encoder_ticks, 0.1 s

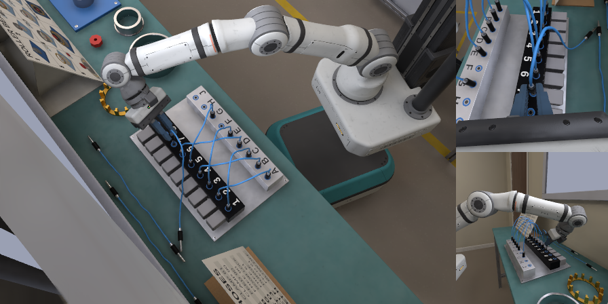R joints 8 55 48 32 103 -128, 698 23 108, -33 56 -76, 86 51 0, 13. Torso joints 412. Base. Camera 760 547 1195, -16 -35 -92, -93 37 2
2141,2672,2592,2408,3223,587,13,412,0,0,2048

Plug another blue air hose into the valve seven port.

2141,2678,2590,2407,3219,585,0,412,0,0,2048
